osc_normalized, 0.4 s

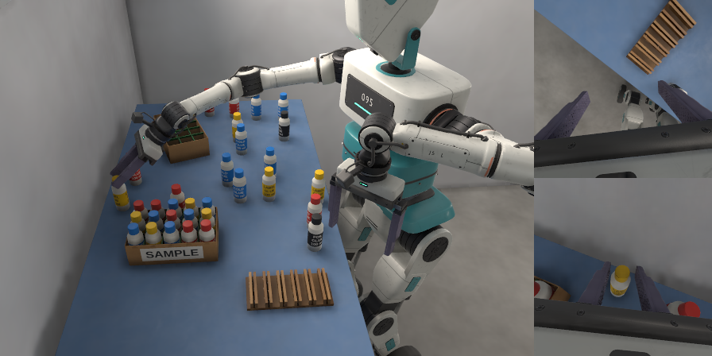R 788 -290 112, 74 -9 -67, -12 -99 0, 46. L 361 300 214, 0 0 -100, 42 -91 0, 128. Base. Camera 872 880 919, -35 -72 -60, -90 44 0

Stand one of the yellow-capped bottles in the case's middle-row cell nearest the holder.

[0.000, 0.000, -0.002, 0.000, 0.000, 0.000, 1.00, 0.000, 0.000, 0.000, 0.000, 0.000, 0.000, -1.00, 0.000, 0.000, 0.000]
